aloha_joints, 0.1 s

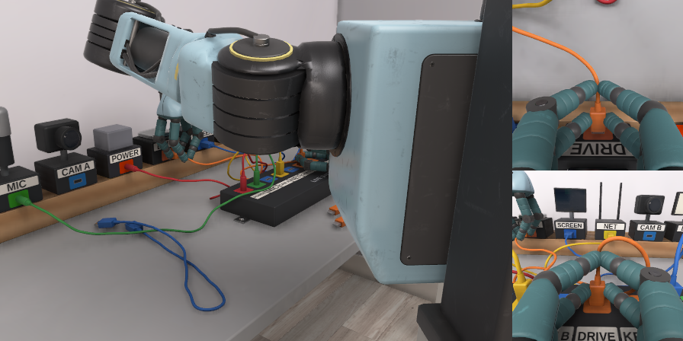R joints 55 22 -82 84 -65 -16 -148, 597 102 79, 66 75 1, 75 -66 4, 0, tips 19 -2 130, 19 7 131, -19 12 131, -19 -13 131. L joints 105 44 -116 60 107 -82 -29, 586 369 77, 1 0 -100, -75 66 -1, 0, tips 18 7 132, 19 -8 132, -19 -13 131, -19 13 131. Torso joints 577. Base. Camera -405 267 369, 95 -6 -32, -6 -100 0
[1.836, 0.761, -2.033, 1.040, 1.876, -1.423, -0.513, 0.00, 0.018, 0.007, 0.132, 0.019, -0.008, 0.132, -0.019, -0.013, 0.131, -0.019, 0.013, 0.131, 0.962, 0.391, -1.425, 1.469, -1.136, -0.275, -2.577, 0.00, 0.019, -0.002, 0.130, 0.019, 0.007, 0.131, -0.019, 0.012, 0.131, -0.019, -0.013, 0.131, 0.577, 0.000, 0.000, 0.000]

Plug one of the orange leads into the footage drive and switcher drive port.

[1.828, 0.755, -2.032, 1.015, 1.876, -1.420, -0.530, 0.00, 0.019, -0.029, 0.104, 0.019, 0.040, 0.086, -0.019, 0.032, 0.092, -0.019, -0.033, 0.092, 0.964, 0.390, -1.426, 1.466, -1.134, -0.274, -2.577, 0.00, 0.019, 0.030, 0.104, 0.019, -0.037, 0.088, -0.019, -0.032, 0.092, -0.019, 0.032, 0.093, 0.577, 0.000, 0.000, -0.001]
